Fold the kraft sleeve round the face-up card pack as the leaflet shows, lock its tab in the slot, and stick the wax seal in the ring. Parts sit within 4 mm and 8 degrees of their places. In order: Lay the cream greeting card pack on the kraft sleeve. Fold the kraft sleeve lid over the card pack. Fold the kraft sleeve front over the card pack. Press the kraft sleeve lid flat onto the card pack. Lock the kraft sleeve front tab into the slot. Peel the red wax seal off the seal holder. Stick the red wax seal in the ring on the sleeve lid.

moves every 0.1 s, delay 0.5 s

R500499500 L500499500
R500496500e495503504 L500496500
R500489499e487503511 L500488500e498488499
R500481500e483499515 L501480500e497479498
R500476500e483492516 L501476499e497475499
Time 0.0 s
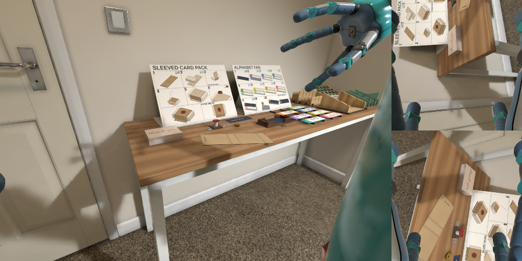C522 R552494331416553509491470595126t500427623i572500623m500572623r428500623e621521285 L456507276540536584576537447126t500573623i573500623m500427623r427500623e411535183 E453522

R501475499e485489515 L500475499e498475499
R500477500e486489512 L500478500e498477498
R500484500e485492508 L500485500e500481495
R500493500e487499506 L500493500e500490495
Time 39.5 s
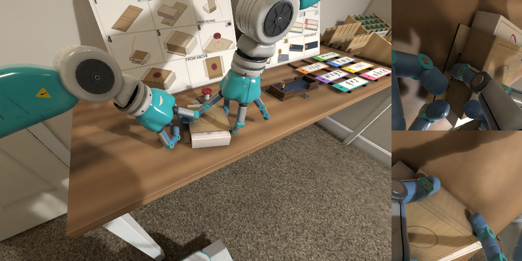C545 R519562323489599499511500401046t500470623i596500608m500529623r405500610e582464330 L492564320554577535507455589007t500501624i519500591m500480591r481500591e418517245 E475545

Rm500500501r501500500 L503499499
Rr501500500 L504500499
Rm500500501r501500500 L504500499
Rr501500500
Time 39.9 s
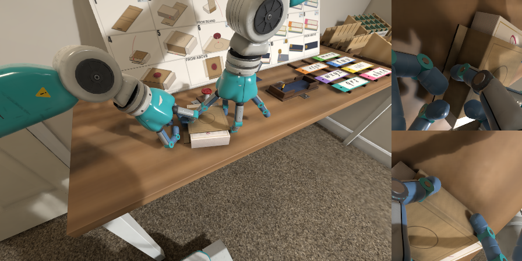C545 R519561323495600500512501401046t500470623i596500608m500529623r405500609e578463331 L491564320554577535507455589007t500501623i519500591m500480591r481500591e418517245 E475545

Rr501500500
Rr501500500
R501499499r501500500 L502499498t500502501
R507490500t500500501r501500499 L495496495
R514479502r501500499 L487491491502502502500t500502501
R520475506500500497500m500500499r497500497 L483484486507507507500t500501500
R522478510500500495500t500500499 L487479482513513512500t500500499
R515487507t500500499 L492477481517516516500t500499499
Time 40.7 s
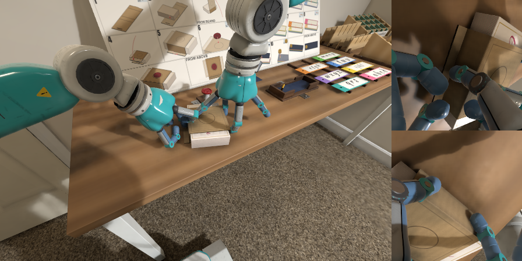C545 R519562323495600500512501401046t500470623i596500608m500530624r404500609e578463331 L492564320554577535507455589005t500499623i519500591m500480591r481500591e418517245 E475545

L496478481518517517500
Rr498500498 L498481483515516515500
L499485487512513512500
L500491493507507506500
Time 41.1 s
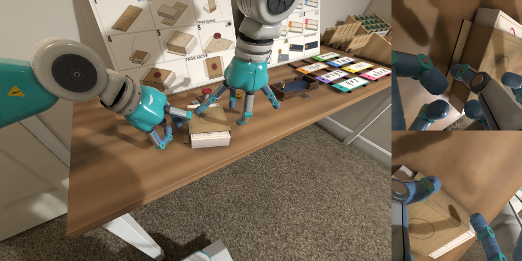C545 R524555325497600500512501401046t500470624i596500608m500530624r408500612e583458330 L487560317552578536513451586007t500501624i519500591m500480591r481500591e412516243 E475545

Rr496500496 L500496497502502502500
hold
hold
Rr497500497
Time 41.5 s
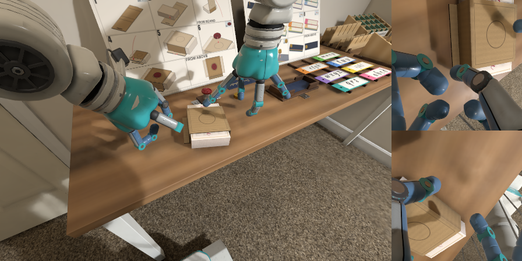C545 R528552326500600500512500401046t500470623i596500608m500530623r407500612e586455329 L485551309543579544546439565006t500500623i519500591m500480591r481500591e404511243 E475545

Rt500494502m500506502r497500497
Rt500480504m500520504
Rt500467503m500533503r498500498
Rt500464498m500536498
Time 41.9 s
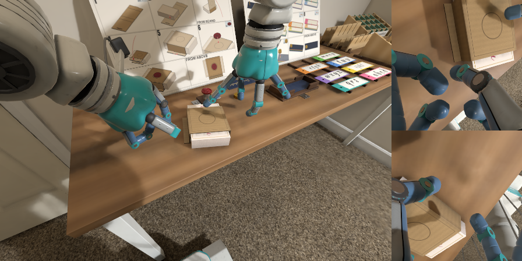C545 R528552326500600500512500401046t500470623i596500608m500530623r408500612e586455329 L484549307541579546553439558006t500500623i519500591m500480591r481500591e402509243 E475545

Rt500475496m500527496r498500498
Rt500486496
Rm500506498
Rr496500497
R499498501t500506501m500496500r494500495
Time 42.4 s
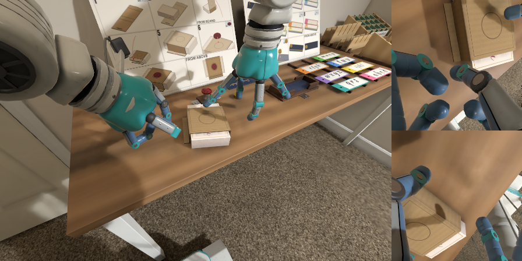C545 R528552326500600500512500401080t500452627i596500608m500546627r408500613e586455329 L484549307541579546553439559006t500500623i519500591m500480591r481500591e402509243 E475545

R494498508t500514500m500488500
R488499515t500513500m500488500
R485499518t500510499m500489499r498500498e485501503
R485499519t500506500m500489500e484501503 Le500500501
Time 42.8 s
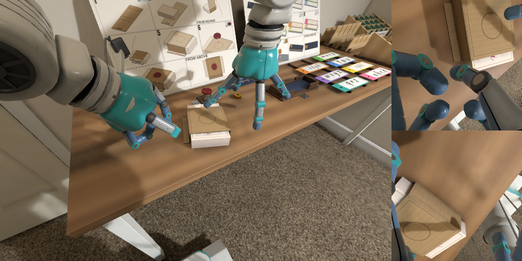C545 R528552326500600500512500401126t500427623i596500608m500572623r410500614e586455329 L485549307541579546553439559006t500500623i519500591m500480591r481500591e402509243 E475545

R485498520500501500500t500505500m500489500
R485498519t500505500m500488500
R486500518t500506500m500488499
R485498519t500507500m500488496
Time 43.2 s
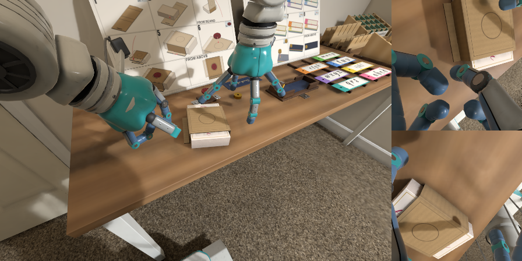C545 R525552330500600500512500401111t500438624i596500608m500562624r405500610e583455330 L485549307541579546553439559006t500500623i519500591m500480591r481500591e402509243 E475545

R485499519t500508500m500488492
R485499519t500508500m500487489
R485499519t500508498m500489492
R486500517t500508495m500496495
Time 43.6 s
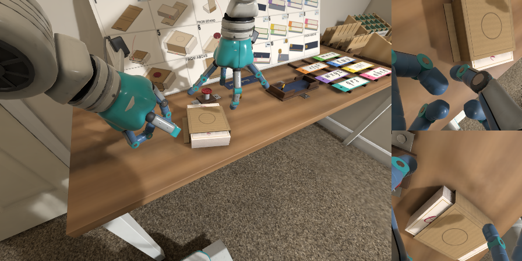C545 R518551339500600500511500401091t500445623i596500608m500550623r406500611e577456331 L484549307541579546553439559006t500500623i519500591m500480591r481500591e402509244 E475545

R490504512t500510492m500497498
R495508506t500512490e490505500
R499506502t500511494m500496498
R500501500t500509499i497500503m500488495r500500499
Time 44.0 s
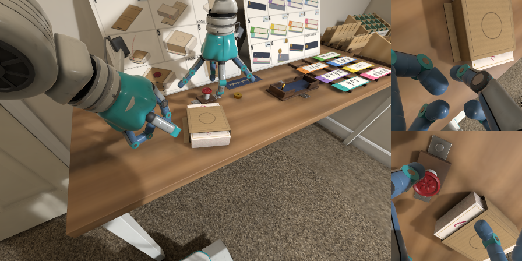C545 R512551347500600500511500401067t500454623i596500608m500534616r406500611e571459332 L485549307541579546553439559006t500500623i519500591m500480591r481500591e402509243 E475545

Rt500497502i500500501m500500501r498500498
Rt500498498m500503502
Rt500499497
Rt500501498m500498499
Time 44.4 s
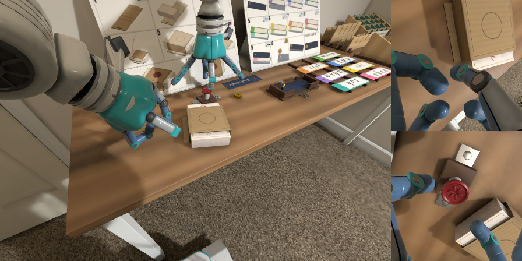C545 R507554353500600500511500401049t500466616i596500608m500529611r406500611e565463332 L485549307541579546553439559006t500500623i519500591m500480591r481500591e402509243 E475545

R500499499t500501499m500501500
R500505499t500501499m500496498
R500512498t500507496i498500501m500492496r501500500
R500512498t500501500i502500498m500502501r498500498
